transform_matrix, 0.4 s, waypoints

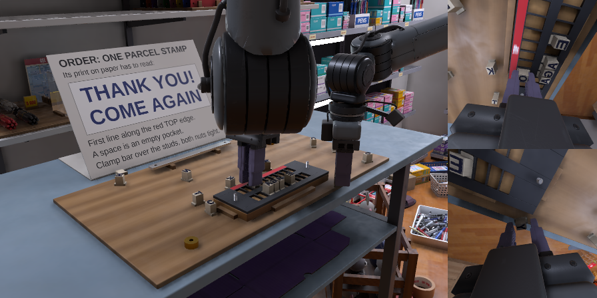R 147 -128 830, 0 0 -100, 54 -84 0, 30. L 250 35 850, -4 11 -99, -100 2 5, 15. Base. Camera -245 574 1177, 68 -65 -34, -70 -72 -3
right matrix: 0.844 0.537 -0.002 0.147 0.537 -0.844 -0.003 -0.128 -0.003 0.002 -1.000 0.830; gripper: 0.030
left matrix: -0.026 -0.999 -0.044 0.250 -0.994 0.022 0.106 0.035 -0.104 0.047 -0.993 0.850; gripper: 0.015
base: 0.000 0.000 0.000

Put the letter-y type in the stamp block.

right matrix: 0.843 0.537 -0.003 0.147 0.537 -0.843 0.001 -0.128 -0.002 -0.002 -1.000 0.831; gripper: 0.000
left matrix: -0.025 -1.000 -0.007 0.249 -0.999 0.025 0.022 0.036 -0.022 0.008 -1.000 0.846; gripper: 0.000
